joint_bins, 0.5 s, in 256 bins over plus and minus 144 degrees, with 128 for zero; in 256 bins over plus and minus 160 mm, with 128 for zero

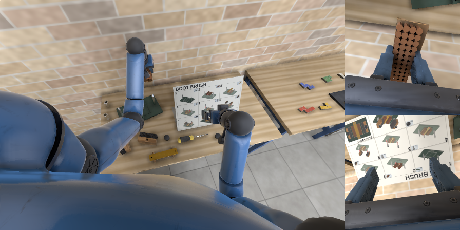R joints -21 3 141 0 -104 0, 469 -70 297, 60 22 -77, -35 94 0, 94. L joints 12 33 96 2 -106 12, 657 337 279, 40 6 -92, -37 92 -10, 34. Torso joints 779. Base. Head 17 59. Camera 95 20 839, 49 15 -86, 29 -96 0

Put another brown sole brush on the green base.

128 128 128 128 128 128 255 131 122 122 128 129 135 67 128 128 128 128 128 128
